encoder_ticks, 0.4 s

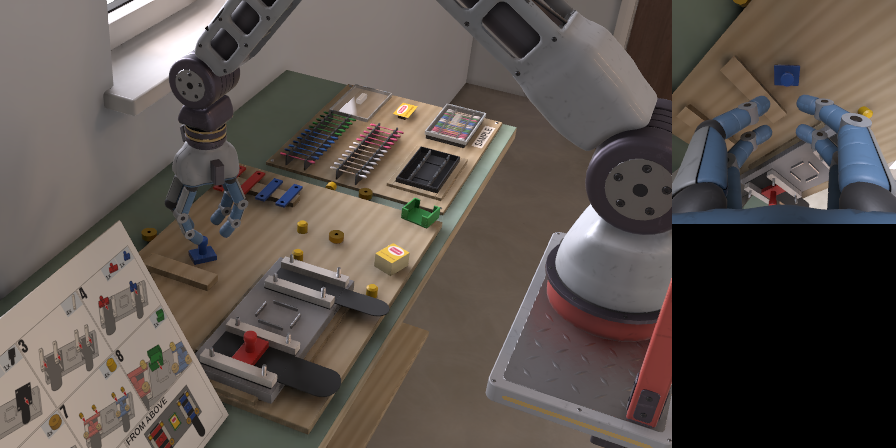R joints 0 49 96 0 35 127, 853 -1 97, 0 0 -100, -61 -79 0, 27, tips 18 -22 146, 18 21 146, -18 21 146, -18 -22 146. Torso joints 462. Camera 245 1003 899, 30 -77 -56, -91 -40 6
2050,2602,3138,2052,2450,3491,27,18,-22,146,18,21,146,-18,21,146,-18,-22,146,462

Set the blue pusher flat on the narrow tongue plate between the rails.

2062,2628,3107,2051,2453,3509,27,18,-22,146,18,21,146,-18,21,146,-18,-21,146,462
